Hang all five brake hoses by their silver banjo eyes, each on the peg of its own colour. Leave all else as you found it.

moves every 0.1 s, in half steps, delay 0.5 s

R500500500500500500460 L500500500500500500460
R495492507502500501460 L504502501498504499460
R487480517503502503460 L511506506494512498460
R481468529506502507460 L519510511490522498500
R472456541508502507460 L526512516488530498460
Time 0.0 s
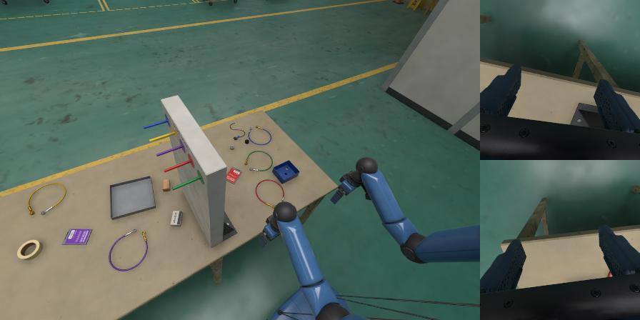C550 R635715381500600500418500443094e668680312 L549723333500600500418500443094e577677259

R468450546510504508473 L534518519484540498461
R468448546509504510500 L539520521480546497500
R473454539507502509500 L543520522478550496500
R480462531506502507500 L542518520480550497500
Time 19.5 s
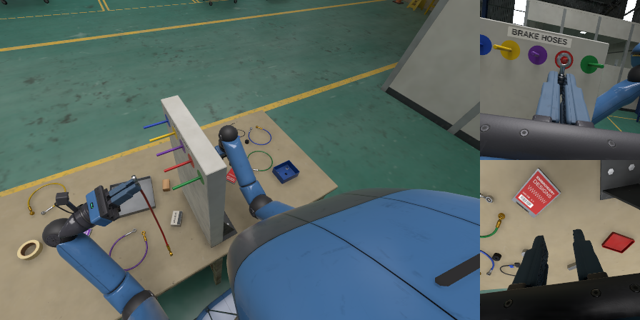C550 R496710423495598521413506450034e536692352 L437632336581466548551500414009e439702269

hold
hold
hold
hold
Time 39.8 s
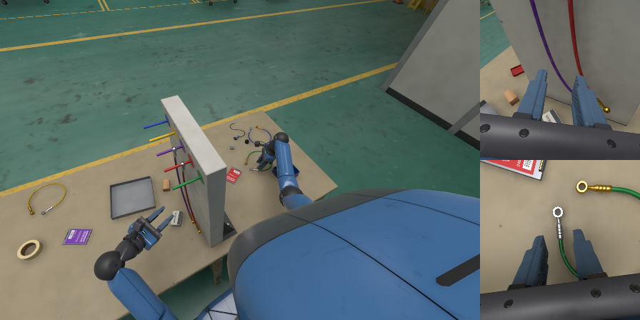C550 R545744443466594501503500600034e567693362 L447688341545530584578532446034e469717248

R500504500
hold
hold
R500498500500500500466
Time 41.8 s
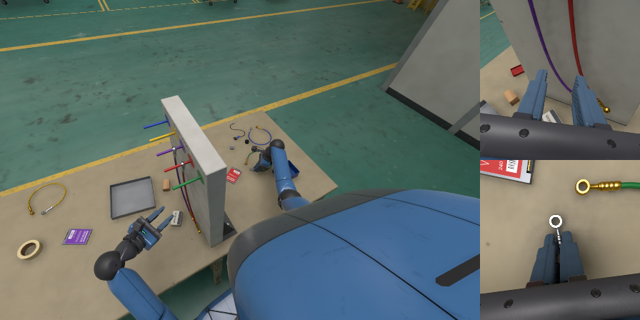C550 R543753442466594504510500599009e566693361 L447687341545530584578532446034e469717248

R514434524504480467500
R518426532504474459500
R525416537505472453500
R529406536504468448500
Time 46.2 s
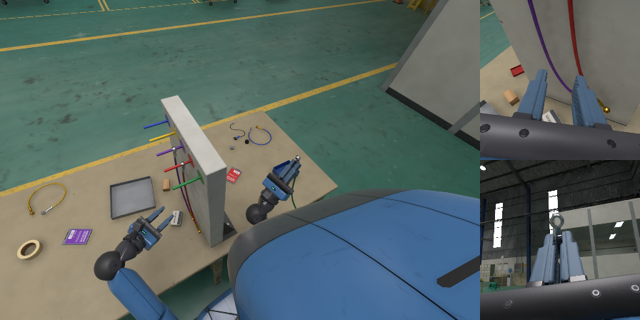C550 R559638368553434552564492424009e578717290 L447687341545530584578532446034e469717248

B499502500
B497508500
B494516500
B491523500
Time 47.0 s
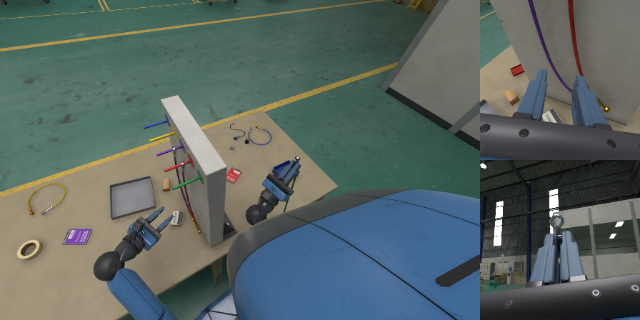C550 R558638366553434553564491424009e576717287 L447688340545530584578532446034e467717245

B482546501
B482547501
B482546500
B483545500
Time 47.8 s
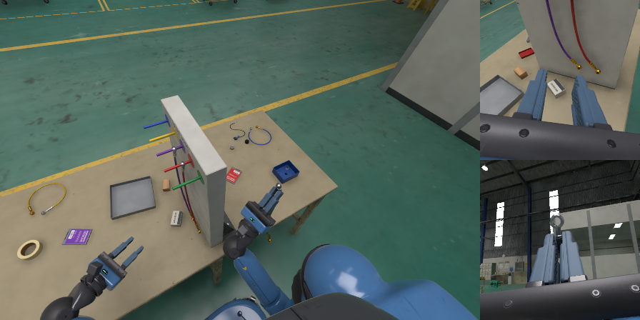C550 R536638335553434553565491424009e555717255 L425687308545530584578532447034e445717213

B492520500
B495512500
hold
hold
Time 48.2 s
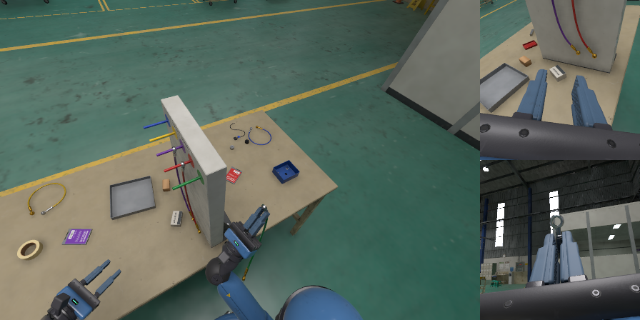C550 R525638318553434553565491424009e545717240 L414687291545530584578532447034e435717198

hold
hold
hold
hold
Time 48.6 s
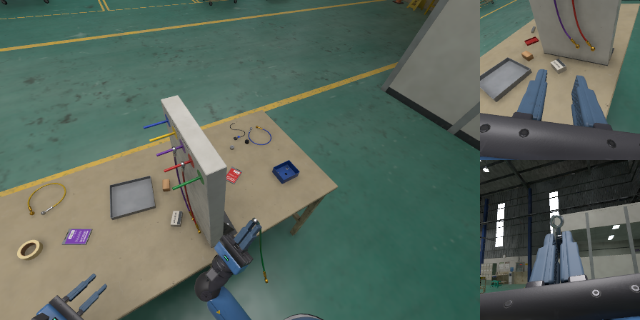C550 R520638311553434553565491424009e541717235 L409687284545530584578532447034e431717192

hold
hold
hold
hold
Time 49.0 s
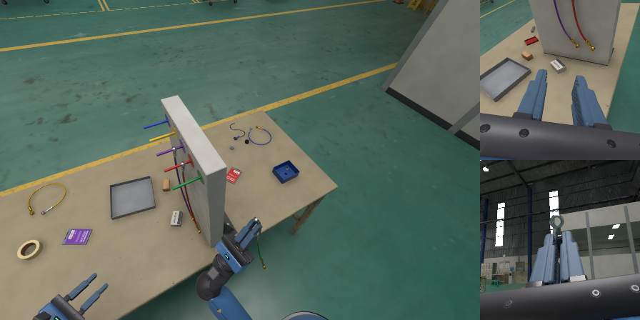C550 R521638313553434553565491424009e541717235 L410688286545530584578532447034e432717192

hold
R485500499499502502500
R470502501499502504500
R454502504497504507500
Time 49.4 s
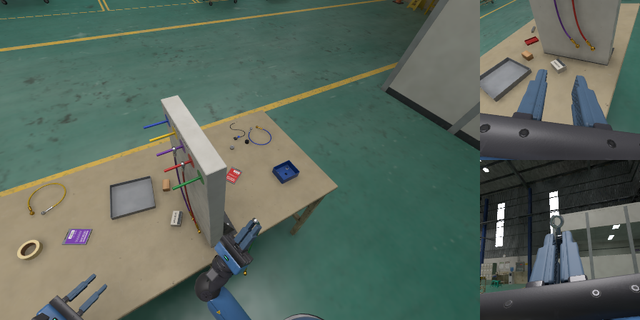C550 R521638312553434553565491424009e541717235 L410687285545530584578532447034e432717192

R439502503497506509500
R425502502496506511500
R414500502495508513500
R403498502494510515500
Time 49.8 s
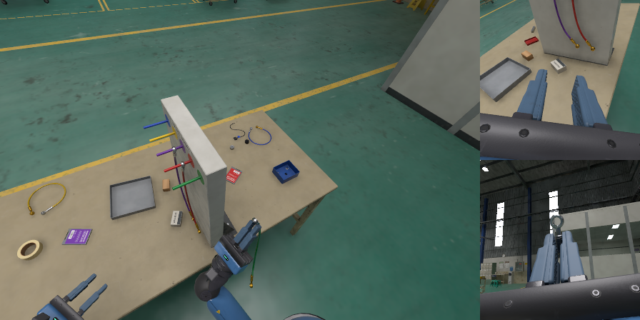C550 R519638312554435553564491424009e539718238 L410687285545530584578532447034e432717192

R395496506494508517500
R394492514494508517500
R399486518492508516500
R408482523493506514500
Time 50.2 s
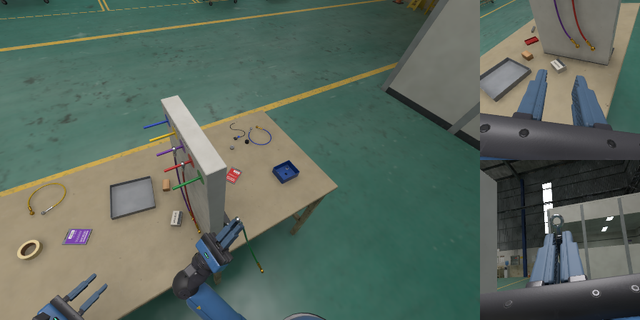C550 R505639313561441552561494421009e522717249 L410687285545530584578532447034e432717192

R419480529494504515500
R435478531495504513500
R450476531495504509500
R464480527495502507500
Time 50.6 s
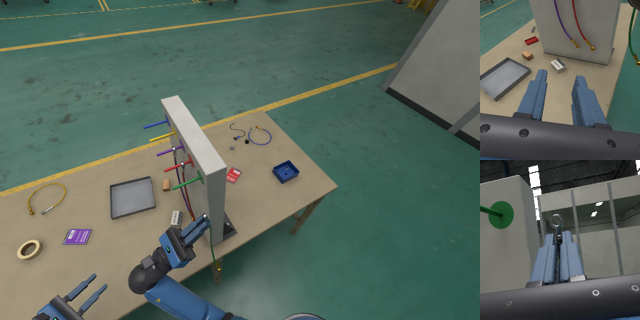C550 R481638315572452550556498417009e496709259 L410688285545530584578532447034e432717192

R475484521498500506500
R484488513499500504500
R493492508
hold
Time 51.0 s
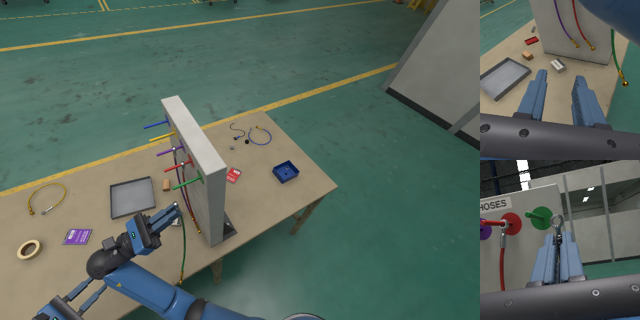C550 R464634321579462549552500415009e479697266 L410688285545530584578532447034e432717192

hold
hold
hold
hold
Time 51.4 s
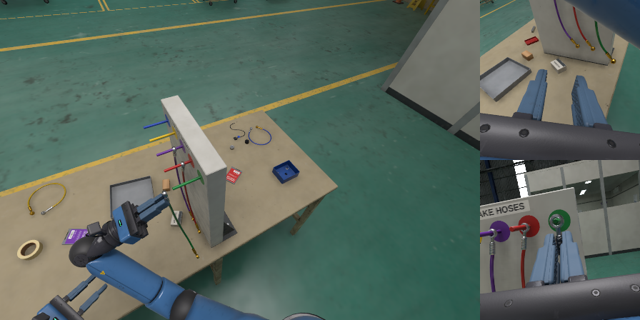C550 R459630325581466548552500414009e474692269 L410688285545530584578532447034e432717192

hold
hold
hold
hold
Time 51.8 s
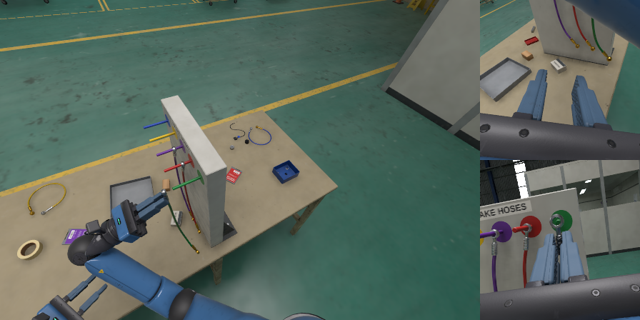C550 R459630325580466549552500414009e474692269 L410688285545530584578532447034e432717192

hold
hold
hold
hold
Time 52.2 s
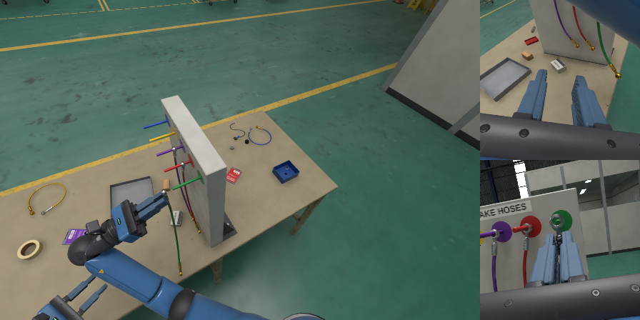C550 R459630325580466549552500414009e474692269 L410687285545530584578532447034e432717192

hold
hold
hold
hold
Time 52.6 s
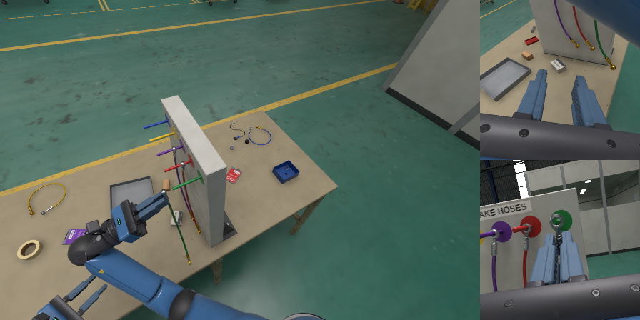C550 R459630325580466549552500414009e474692269 L410687285545530584578532447034e432717192

hold
hold
hold
hold
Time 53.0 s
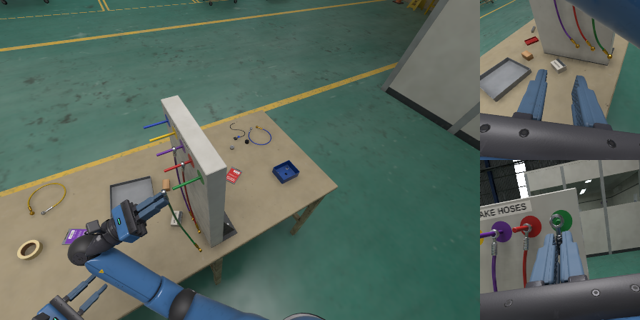C550 R459630325580466549552500414009e474692269 L410688285545530584578532447034e432717192

hold
hold
hold
hold
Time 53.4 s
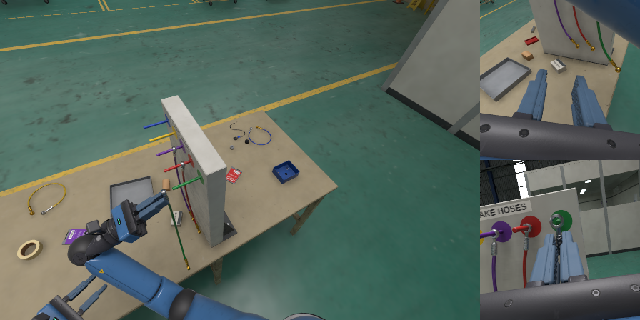C550 R459630325580466549552500414009e474692269 L410688285545530584578532447034e432717192

hold
hold
hold
hold
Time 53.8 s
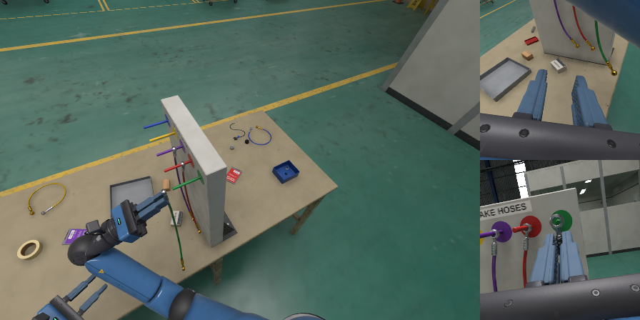C550 R459630325580466549552500414009e474692269 L410688285545530584578532447034e432717192

hold
hold
hold
hold
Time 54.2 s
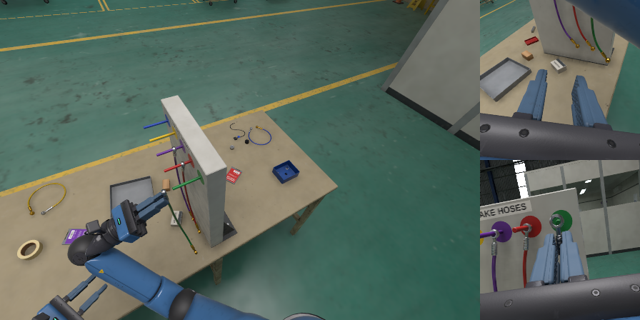C550 R459630325580466549552500414009e474692269 L410687285545530584578532447034e432717192

R505500504
R512502509
R519502511
R521500512
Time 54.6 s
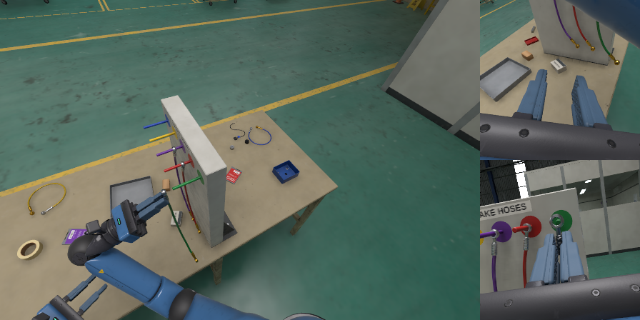C550 R459630325580466549552500414009e474692269 L410687285545530584578532447034e432717192

R519498511
R522498510500502500500
R529500515
R534500519
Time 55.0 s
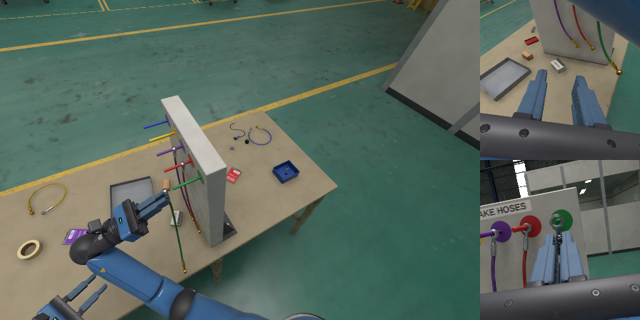C550 R461631326581466549552500414009e475693269 L410688285545530584578532447034e432717192

R538500523
R540500524
R532498518
R521500512
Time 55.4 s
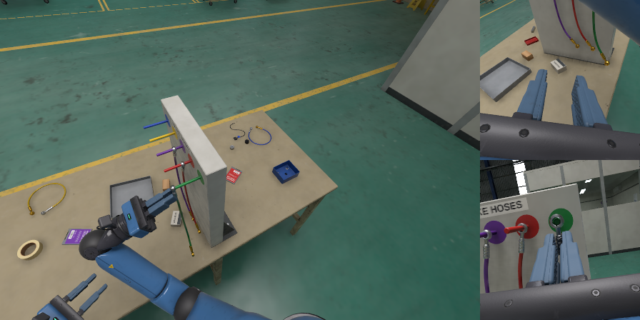C550 R466631329581466548551500414009e478695271 L410687285545530584578532447034e432717192

hold
hold
R501498498
hold
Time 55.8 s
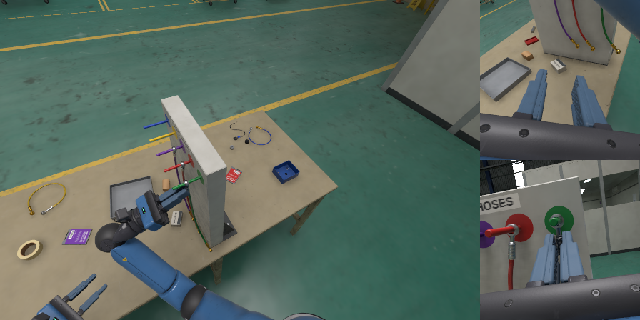C550 R474631334581466548551500414009e483697273 L410687285545530584578532447034e432717192

hold
R500500500500500500517
hold
hold
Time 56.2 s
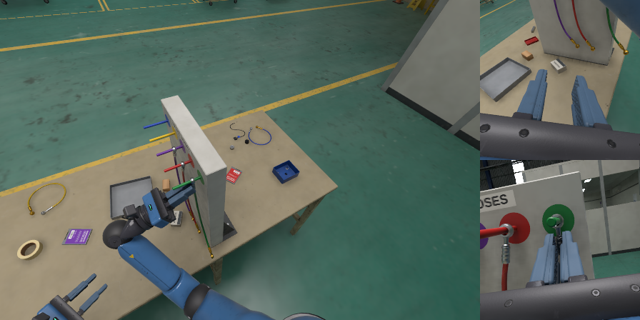C550 R476631335581466548551500414009e483698273 L410688285545530584578532447034e432717192

hold
hold
hold
hold
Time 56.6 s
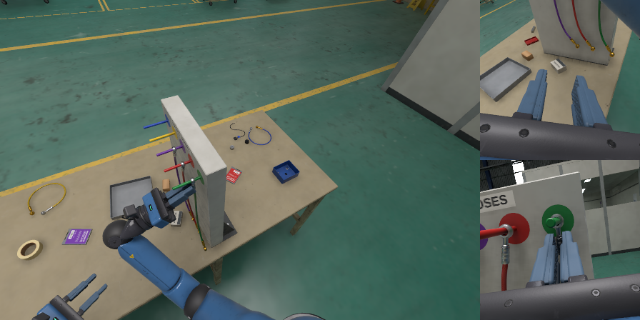C550 R476631335581466548551500414009e483698273 L410687285545530584578532447034e432717192

hold
R486498491
R471498481
R455500472
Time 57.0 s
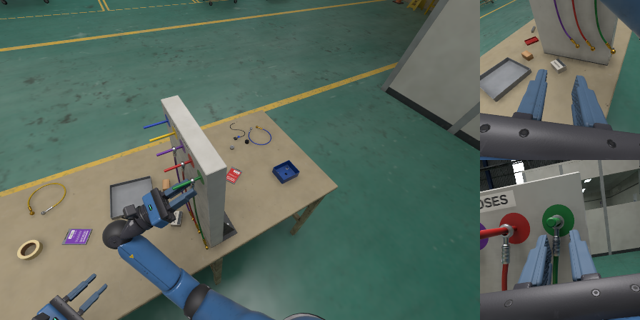C550 R476631335581466548551500414026e483698273 L410687285545530584578532447034e432717192

R449502464499500502500
R481514448502500507500
R524530436502500511500
R563544434503500516500
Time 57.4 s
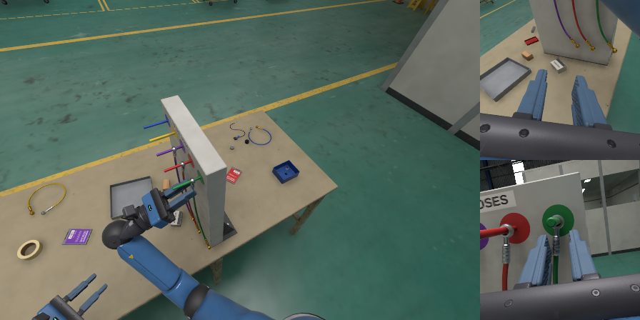C550 R474631334581466548551500414026e481697272 L410687285545530584578532447034e432717192

R587552439504502518508
R599558452505504521500
R605562464505504521500
R606564478503504520500
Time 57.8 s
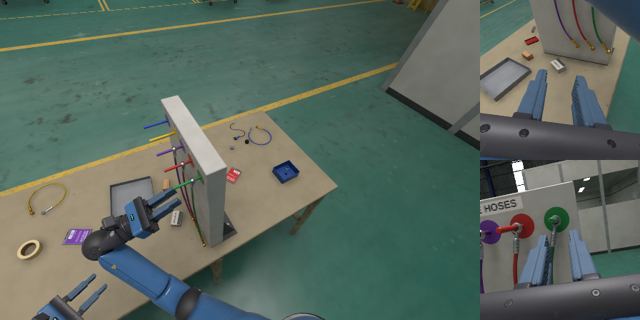C550 R467633324582469548551502414026e480698267 L410688285545530584578532447034e432717192

R609562487502506522500
R611562494502506524500
R610564503502506524500
R610566509502508524500
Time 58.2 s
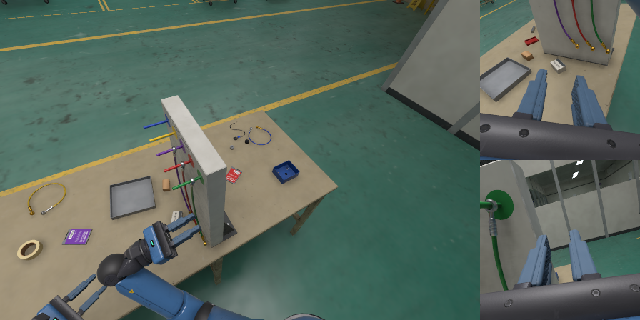C550 R487645312586479547550512414034e495709259 L410687285545530584578532447034e432717192

R608566513499510525500
R603572515498512529500
R600578518497512531500
R592584522496514535500
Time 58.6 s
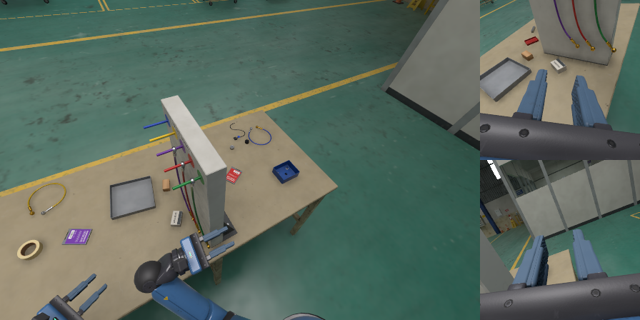C550 R510659310590493544544521413034e513715254 L410687285545530584578532447034e432717192

R584590527494514538500
R572598535494514540500
R560602546493514542500
R547602558492514544500
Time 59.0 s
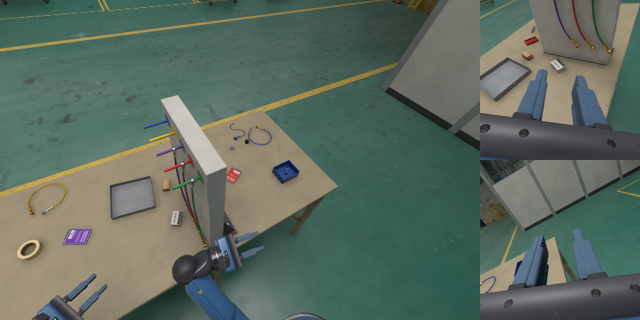C550 R534674313592512536532529410034e527718249 L410687285545530584578532447034e432717192

R536600569492512544500
R526592580494510545500
R516586589494508545500
R508576599494508540500
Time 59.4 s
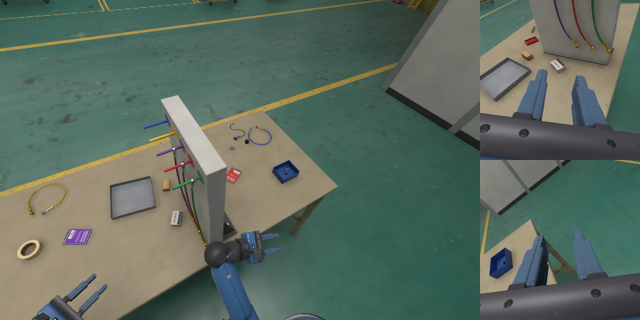C550 R551695320589539525513531406034e530718248 L410687285545530584578532447034e432717192

R499564604494508538500
R491554610493506536500
R481544613492506533500
R473530607493506531500
